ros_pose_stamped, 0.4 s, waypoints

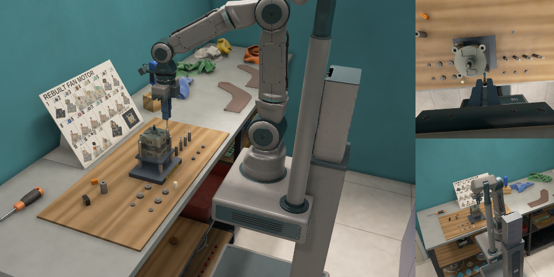R 395 64 217, -1 0 -100, -2 -100 0, 8. Base. Camera -165 1176 827, 30 -82 -49, -93 -36 2
pose: {position: {x: 0.3947, y: 0.0640, z: 0.2175}, orientation: {x: -1.000, y: 0.009, z: 0.004, w: 0.002}}
gripper: {position: 0.0079}
base: {forward: 0.0000, left: 0.0000, turn_left: 0.000}

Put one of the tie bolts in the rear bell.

pose: {position: {x: 0.3942, y: 0.0645, z: 0.1843}, orientation: {x: -1.000, y: 0.009, z: 0.004, w: 0.002}}
gripper: {position: 0.0000}
